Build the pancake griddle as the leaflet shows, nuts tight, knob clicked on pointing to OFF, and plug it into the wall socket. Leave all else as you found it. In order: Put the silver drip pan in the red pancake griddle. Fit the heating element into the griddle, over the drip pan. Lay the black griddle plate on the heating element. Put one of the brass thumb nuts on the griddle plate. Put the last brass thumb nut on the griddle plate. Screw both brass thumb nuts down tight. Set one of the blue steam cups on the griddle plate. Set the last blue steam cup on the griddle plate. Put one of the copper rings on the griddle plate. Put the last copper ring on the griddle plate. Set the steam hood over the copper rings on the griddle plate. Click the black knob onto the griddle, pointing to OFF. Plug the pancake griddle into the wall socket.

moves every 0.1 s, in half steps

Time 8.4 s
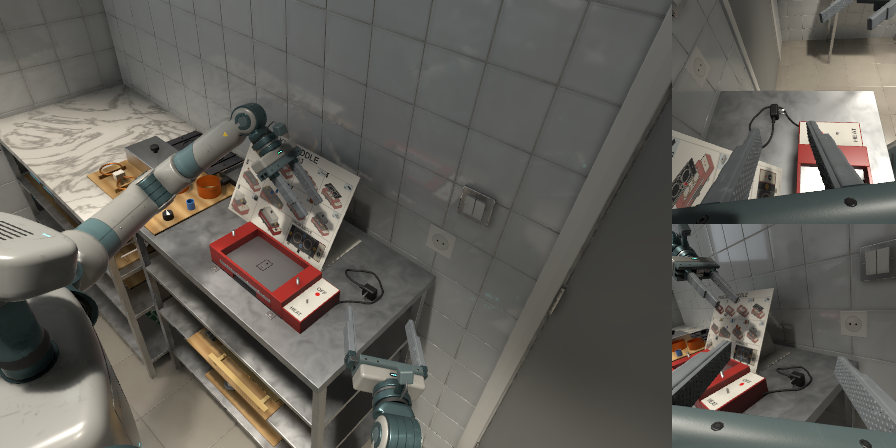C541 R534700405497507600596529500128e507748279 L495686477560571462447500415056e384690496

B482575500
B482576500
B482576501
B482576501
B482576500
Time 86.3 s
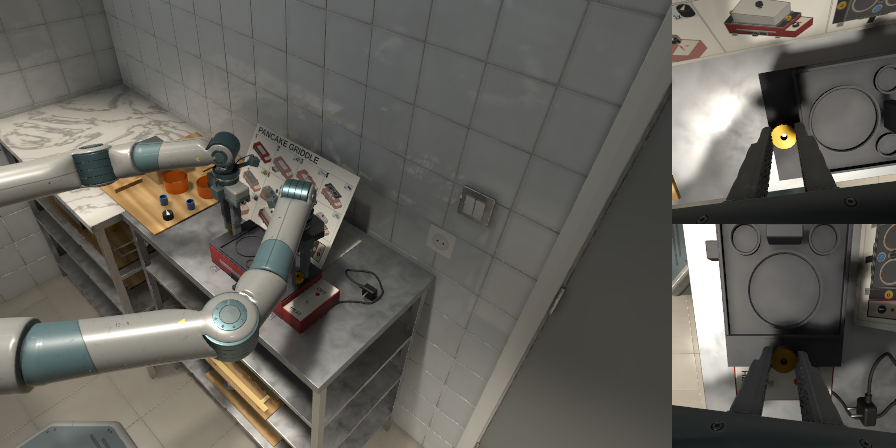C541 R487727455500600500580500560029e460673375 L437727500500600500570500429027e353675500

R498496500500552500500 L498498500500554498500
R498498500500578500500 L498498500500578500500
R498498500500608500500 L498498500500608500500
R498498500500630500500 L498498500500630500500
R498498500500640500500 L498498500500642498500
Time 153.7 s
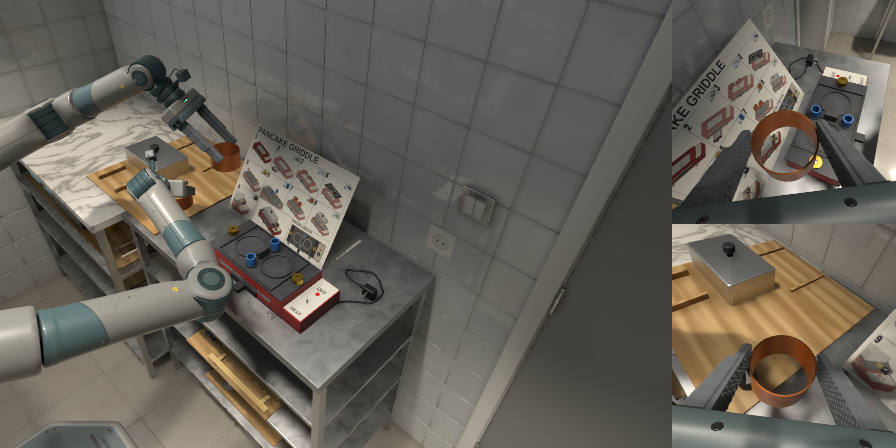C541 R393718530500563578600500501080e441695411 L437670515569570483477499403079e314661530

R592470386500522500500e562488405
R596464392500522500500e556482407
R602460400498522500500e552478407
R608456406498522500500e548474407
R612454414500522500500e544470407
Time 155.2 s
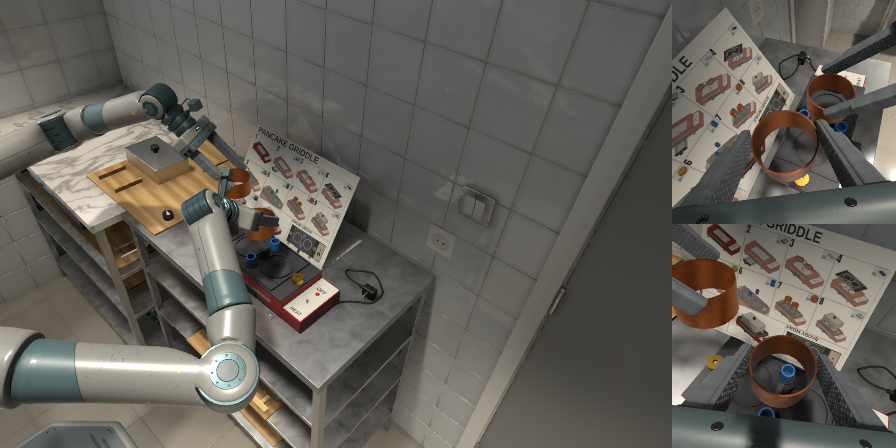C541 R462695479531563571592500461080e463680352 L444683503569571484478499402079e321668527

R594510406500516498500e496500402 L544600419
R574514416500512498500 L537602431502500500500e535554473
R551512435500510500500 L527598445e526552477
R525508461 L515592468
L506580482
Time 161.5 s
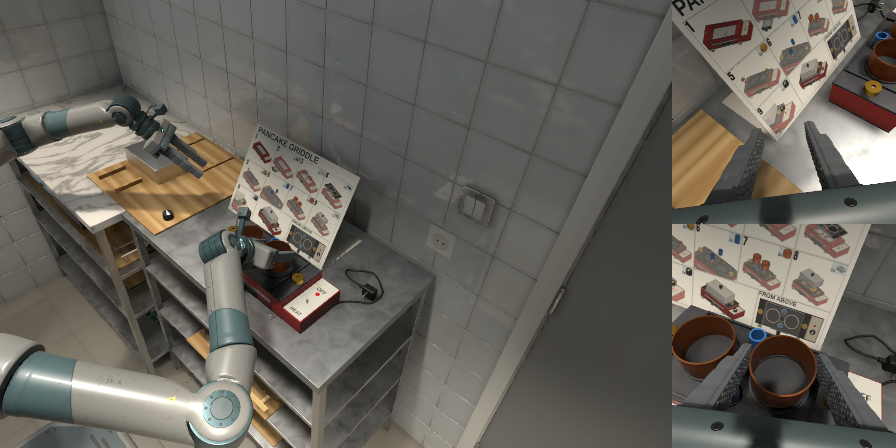C541 R473716470536563569588500453080e461690341 L407706546570571502504499400051e279680539

L412506614500486500500
L412506612500486500500
L412510612502486500500
L412510612502486500500
L412508612502484500500
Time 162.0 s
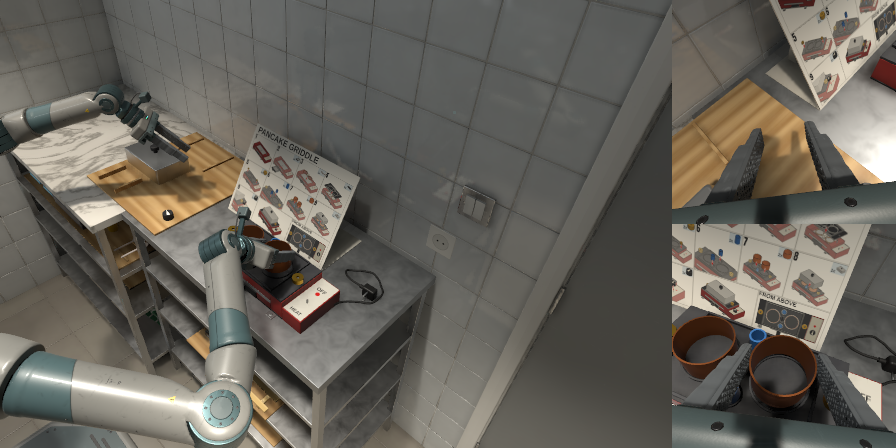C541 R473716470536563569588500453080e461690341 L389708570570571510514500401051e264681539

L412508612500484500500
L412508610500486500500
L412508612500486500500
L414506610500486500500
L418504604500486500500
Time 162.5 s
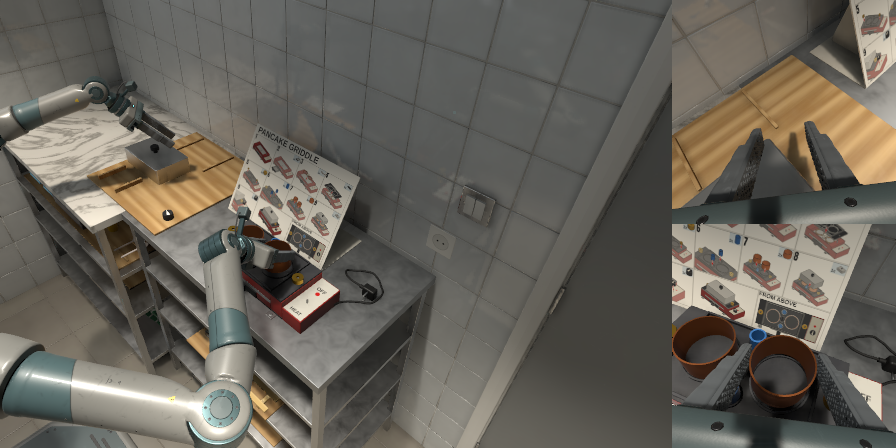C541 R473716470536563569588500453080e461690341 L372710594569571516524499403051e255681538

L432502585502488500500
L449500561
L471500533502494500500
hold
L496498502
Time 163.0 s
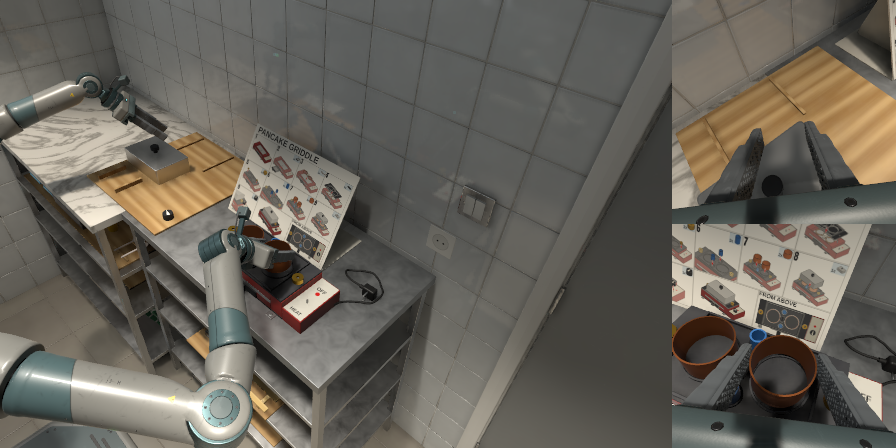C541 R473716470536563569588500453080e461690341 L363710604568571520529499404051e252681538

hold
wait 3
R500498496 L502496496
R502498496 L502496494
hold
hold
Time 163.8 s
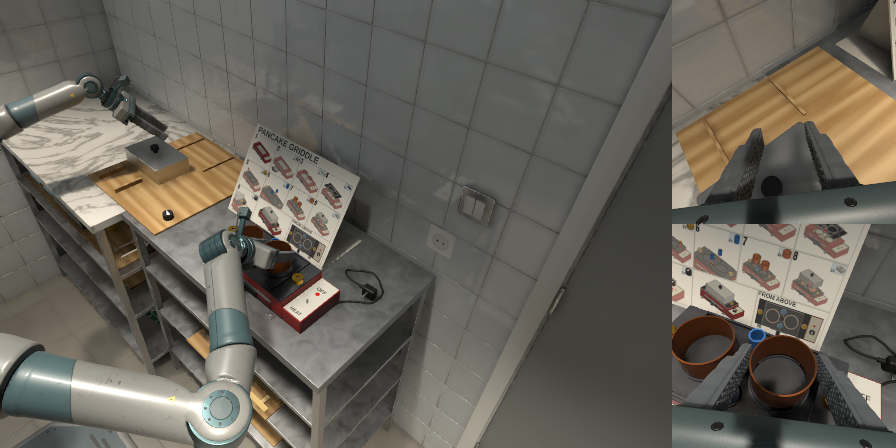C541 R473716470536563569588500453080e461690341 L364710604568571520529500404051e252681538

R500496496
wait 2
R498500498
R500506498
R500512498498498500500
R500516498e500500502 L500498498
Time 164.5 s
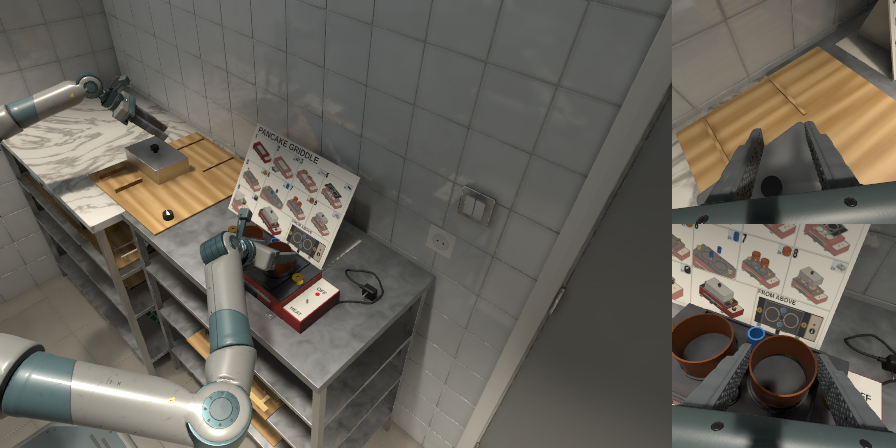C541 R473717470536563569589500454080e460690341 L364710604568571520529500404051e252681538

R498516498
R498514498
R498510496
R500506496
hold
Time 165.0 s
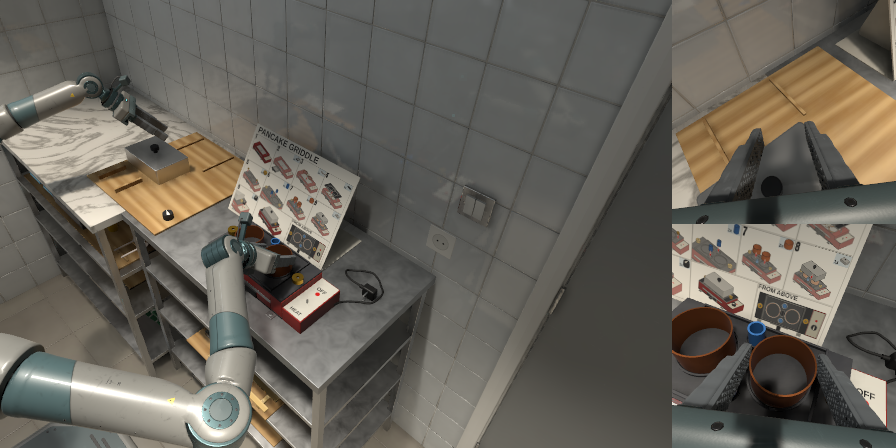C541 R473720470536563569589500454080e460691340 L364710604568571520529500404051e252681538

hold
R500502498498502500512
hold
R498502498500500500500
hold
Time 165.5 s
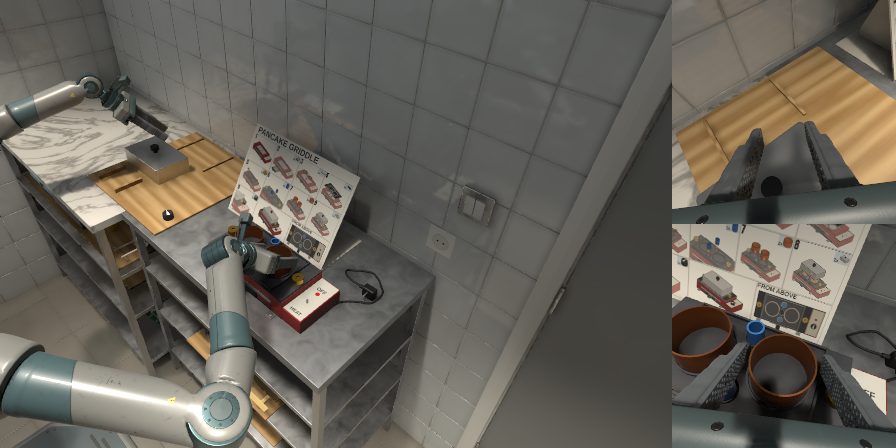C541 R473720470536564568589499454092e460691341 L364710604568571520529500404051e252681538

R498496498 L496498496
R498488496 L484500498
R496478496 L468508501
R490456494500498500500 L442516505500498500500
R480438498498496500500 L424522508
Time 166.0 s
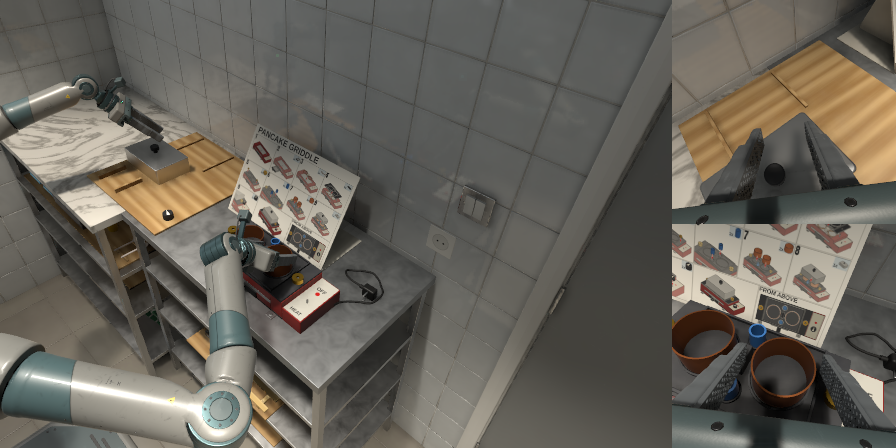C541 R473718470536564569589500454092e461690340 L360712604568571520529500404051e249681537

R456434517498486502500 L424520508500496500500
R429442537496476502464 L438516505e456496489
R405458558494468502500 L462510501e476496494
R393472568494462502500
R385484572492460502500e502484586
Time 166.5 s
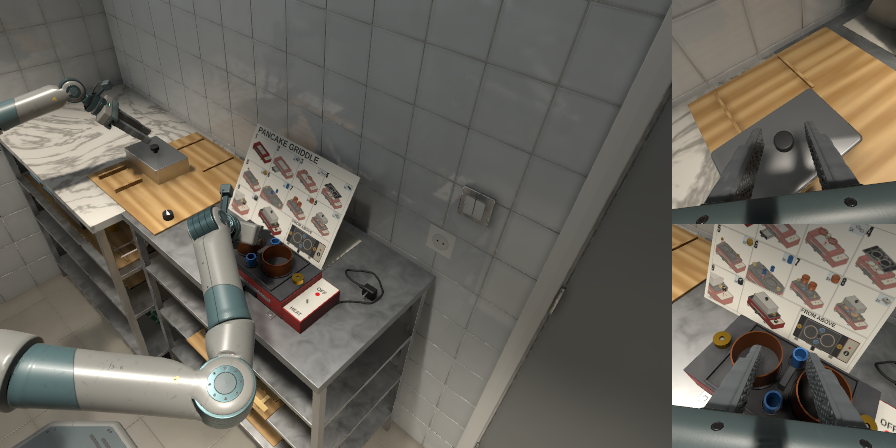C541 R458707478523566571595499469056e462685350 L348715606567571522531500405051e239681535

R381492574492458502500e498490590 L500498498
R379498574492458502500e494490594
R379502572494458502500e490494594
R381508572494460502500
R381512570494460500500
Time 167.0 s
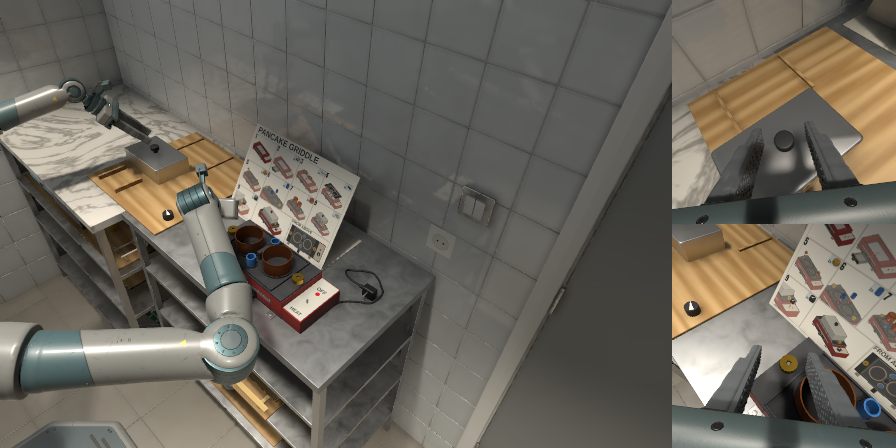C541 R431707495499571571600500502056e461683369 L348715606567571522531500405051e239681535

R383520570492460500500
R383524570492458500500
R385530568494458500500
R385534566494458498500
R389540564494460498500
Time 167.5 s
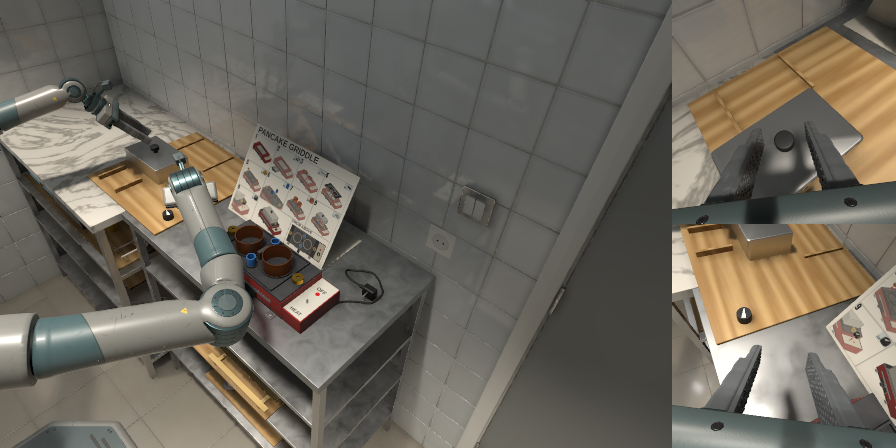C541 R407714511479575563595500531056e454685390 L348715606567571522531500405051e239681535

R397542560494462498500
R415538550496468498500
R439530535496476498500
R464516517498486498500
R484508504
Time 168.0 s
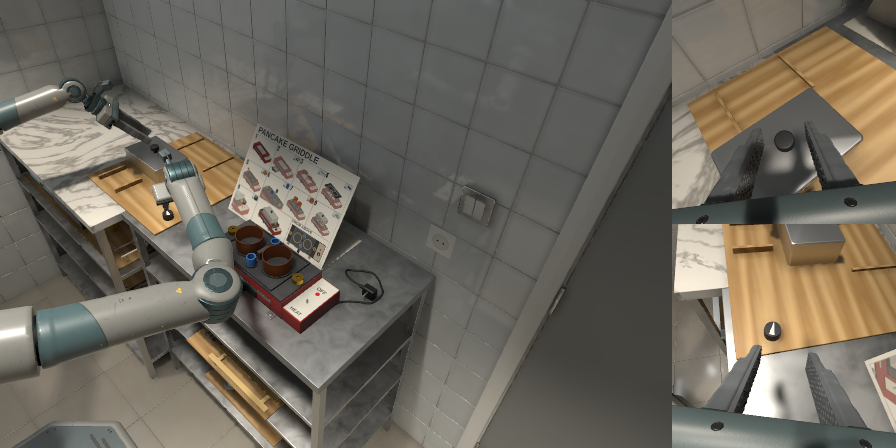C541 R393720520469577555587500549056e446687405 L348715606567571521531500405051e239681535

hold
hold
R500498498
hold
L502502498
L504512500
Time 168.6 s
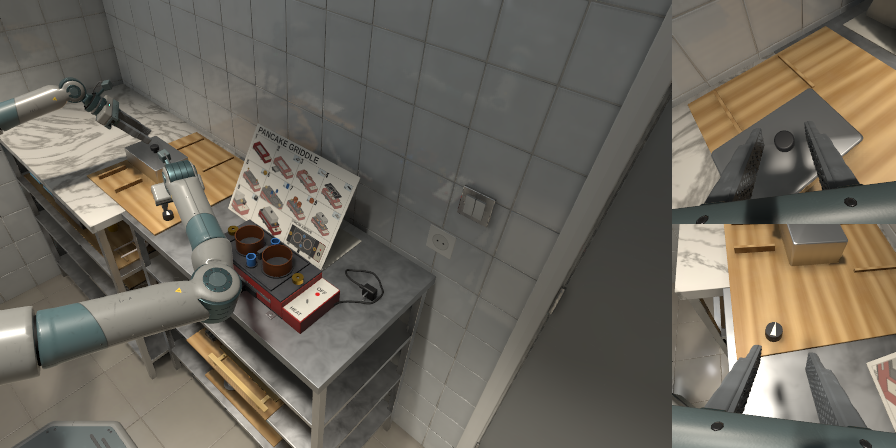C541 R392721520469577555587500549056e446687406 L348715606567571522531500405051e239681535

L508526504
L512544508
L516552508502502500500
L516550506
L512538502
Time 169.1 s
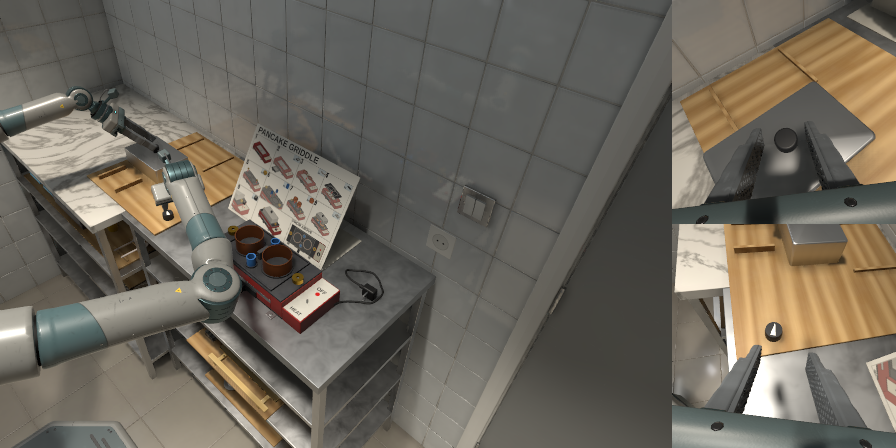C541 R392721520469577555587500549056e446687406 L351724608567571521530500405051e242685535

L508526498
L504512498
hold
hold
hold
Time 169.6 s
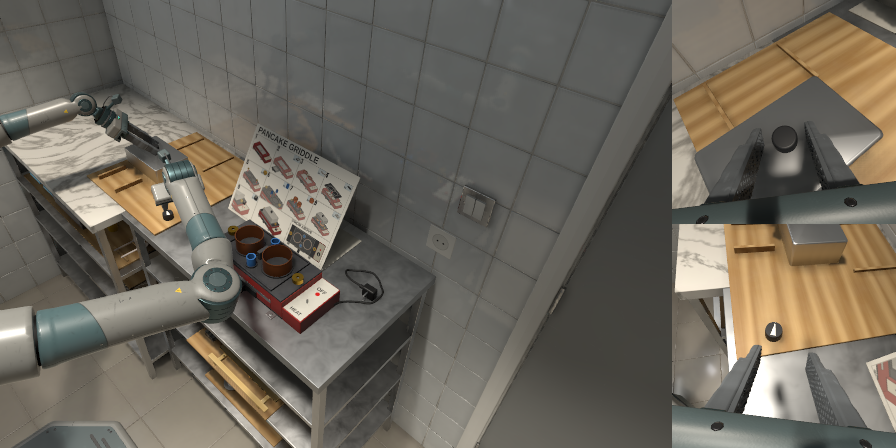C541 R392721520469577555587500549056e446687406 L352728608568571521530500405051e243686535

L500498496500500500460
L500498496500500500460
L500498496500500500460
hold
R494502504 L500492498
R482510514 L500484498
